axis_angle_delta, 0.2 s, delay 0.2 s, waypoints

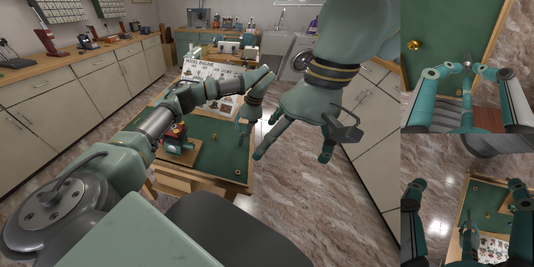R 383 -5 292, 0 0 -100, 0 100 0, 142, tips 0 -82 147, 71 41 147, -71 41 147. L 582 121 110, 0 0 -100, 86 -50 0, 22, tips 0 19 147, 16 -9 146, -16 -9 147. Base. Head 33 44. Camera 95 45 534, 60 39 -70, 55 -84 0

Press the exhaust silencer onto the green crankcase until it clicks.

right position: 0.0 0.0 0.0; rotation: 0.39 -0.92 0.04 0.1
left position: 0.0 0.0 -1.4; rotation: -0.40 0.46 -0.79 0.6; thumb: 0.0 0.0 -0.1; index: 0.0 0.0 0.0; middle: 0.0 0.0 0.0
base: 0.0 0.0 0.0
head: 0.6 0.0
